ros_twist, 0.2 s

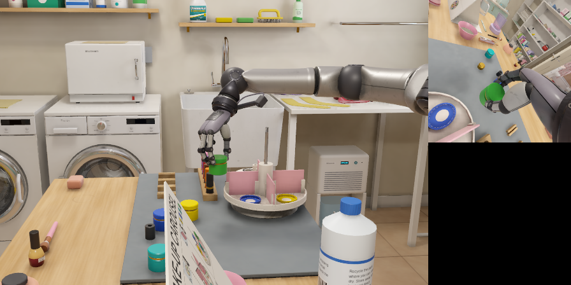R 411 -496 157, -6 16 -99, 92 38 1, 38, tips 13 13 104, 20 63 105, 6 64 105, -8 35 48. Base. Camera 835 512 486, -37 -89 -26, -93 38 1

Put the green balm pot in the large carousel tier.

twist: {linear: {x: -0.191, y: -0.120, z: 0.016}, angular: {x: 0.01, y: -0.02, z: -0.27}}
gripper: {position: 0.023}
thumb: {thumb_x: 0.000, thumb_y: 0.000, thumb_z: 0.000}
index: {index_x: 0.000, index_y: 0.000, index_z: 0.000}
middle: {middle_x: 0.000, middle_y: 0.000, middle_z: 0.000}
ring: {ring_x: 0.000, ring_y: 0.000, ring_z: 0.000}
cmd_vel: {linear: {x: 0.000, y: 0.000}, angular: {z: 0.00}}
